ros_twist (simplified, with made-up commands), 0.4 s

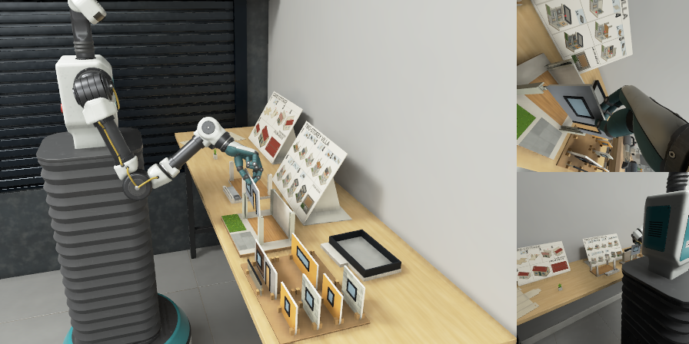R 478 -385 203, 7 -59 -81, 100 3 6, 0, tips 16 38 125, 24 53 125, 6 53 125, -10 43 56, -22 42 51. Base. Camera 111 -1671 788, 27 88 -38, 96 -29 0

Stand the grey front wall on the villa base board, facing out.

twist: {linear: {x: 0.001, y: -0.001, z: -0.012}, angular: {x: 0.00, y: 0.00, z: 0.00}}
gripper: {position: 0.001}
thumb: {thumb_x: 0.000, thumb_y: 0.000, thumb_z: 0.000}
index: {index_x: 0.000, index_y: 0.000, index_z: 0.000}
middle: {middle_x: 0.000, middle_y: 0.000, middle_z: 0.000}
ring: {ring_x: 0.000, ring_y: 0.000, ring_z: 0.000}
little: {little_x: 0.000, little_y: 0.000, little_z: 0.000}
cmd_vel: {linear: {x: 0.000, y: 0.000}, angular: {z: 0.000}}
